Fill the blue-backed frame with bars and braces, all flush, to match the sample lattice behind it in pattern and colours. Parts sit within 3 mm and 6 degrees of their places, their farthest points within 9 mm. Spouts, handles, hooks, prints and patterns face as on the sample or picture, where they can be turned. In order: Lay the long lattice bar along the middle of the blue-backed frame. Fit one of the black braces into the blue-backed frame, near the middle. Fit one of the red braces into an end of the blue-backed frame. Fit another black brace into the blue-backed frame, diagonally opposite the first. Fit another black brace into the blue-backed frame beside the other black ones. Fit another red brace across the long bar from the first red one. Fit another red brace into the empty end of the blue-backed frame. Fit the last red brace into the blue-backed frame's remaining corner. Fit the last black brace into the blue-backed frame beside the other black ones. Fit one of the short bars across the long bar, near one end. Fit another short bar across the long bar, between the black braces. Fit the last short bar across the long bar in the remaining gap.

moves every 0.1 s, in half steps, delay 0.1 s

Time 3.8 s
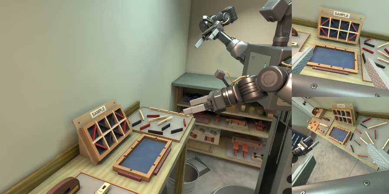C518 R579518534439558446465542584110e613491631 L541569423416543533539507592110e627553347

hold
B500500496
B500500485
B500500469
R500500504 L500500504 B500500454
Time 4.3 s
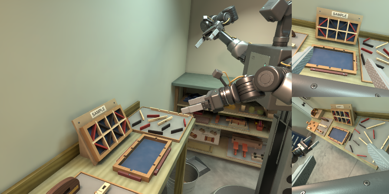C518 R580518538437558448468542585110e618491633 L537569429418543536543507590110e620553349

L499498506 B500500443
R502500505 B500500434
L499500502 B500500429
B500500426
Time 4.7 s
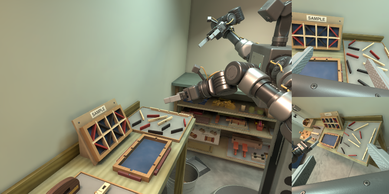C518 R589518556428558461485542590110e644491642 L526569457426543551559507580110e592554363

B500500428
B500500433
B500500441
B500500451
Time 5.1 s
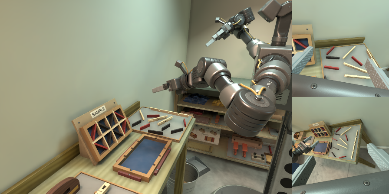C518 R603518574421558478505542591110e673491645 L520569491439543566575507565110e566554382

B500500464
R499500497 B500500480
L500500496
R497500496
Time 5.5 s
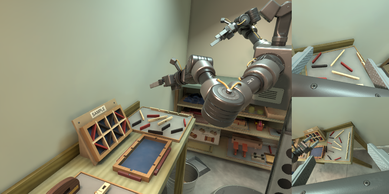C518 R607518577420558482510542590110e684491645 L520569499442543569579507561110e558554390

L500500496
hold
hold
hold
